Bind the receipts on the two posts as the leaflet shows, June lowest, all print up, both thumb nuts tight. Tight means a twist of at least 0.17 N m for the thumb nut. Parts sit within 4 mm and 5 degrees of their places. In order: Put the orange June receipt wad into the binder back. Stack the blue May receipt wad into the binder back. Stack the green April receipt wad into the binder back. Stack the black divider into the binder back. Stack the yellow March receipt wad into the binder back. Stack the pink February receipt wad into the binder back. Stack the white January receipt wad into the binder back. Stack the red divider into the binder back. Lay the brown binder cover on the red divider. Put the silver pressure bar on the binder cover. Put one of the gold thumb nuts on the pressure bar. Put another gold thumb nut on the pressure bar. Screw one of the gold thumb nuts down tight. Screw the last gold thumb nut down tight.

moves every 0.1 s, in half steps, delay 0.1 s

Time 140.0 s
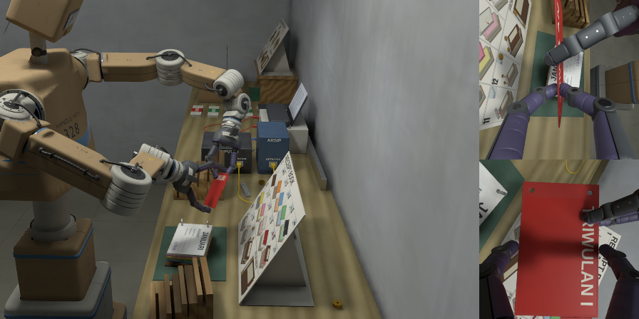C522 R487669602569554547535417544102t500440646i500559647e442626508 L489665617479577440407465489000t500506644i500495645e447595668

Rt500497501i500495501
Rt500498501
Rt500503501i500493501 Lt500479488i500532479
Rt500504500i500493500 Lt500492496i500512494
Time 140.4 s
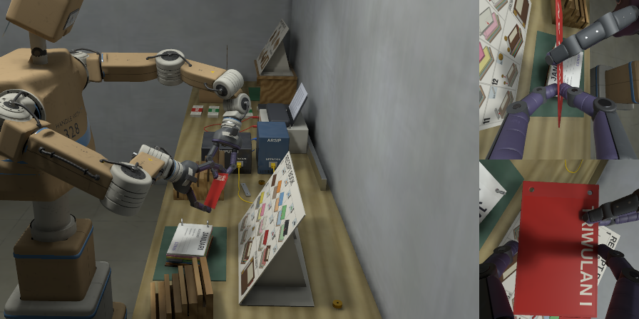C522 R487669602569554548534417544103t500438647i500557647e442625508 L489665617478577440407465489000t500506644i500495645e447595668

Lt500501500i500499500
Lt500503500i500497500
Lt500504500i500495500
Ri500495501 Lt500507500i500493500
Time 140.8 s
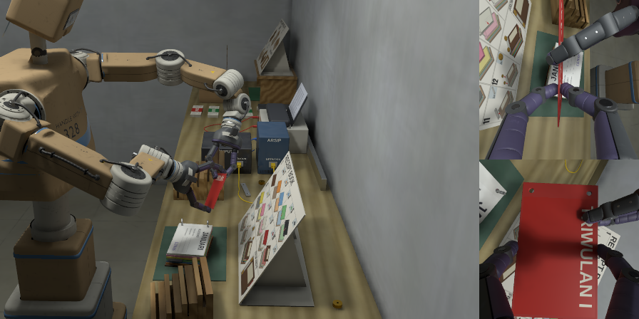C522 R487669602569554548534417544101t500438646i500556646e442625508 L489665617478577440407465489000t500509645i500492646e447595668

Lt500507501i500493501
Lt500504501i500495501
hold
L494496502
